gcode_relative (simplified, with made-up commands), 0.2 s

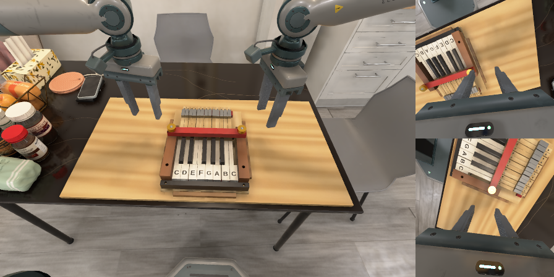R 542 -149 168, 1 0 -100, 97 24 1, 60. L 540 193 168, 0 0 -100, 19 98 0, 60. Base. Head 2 51. Camera 131 3 565, 62 2 -78, 4 -100 0

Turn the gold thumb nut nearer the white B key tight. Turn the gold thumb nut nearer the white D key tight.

T1 G91 G1 X-2.7 Y-31.1 Z10.3
T2 G91 G1 X-2.2 Y30.9 Z11.2
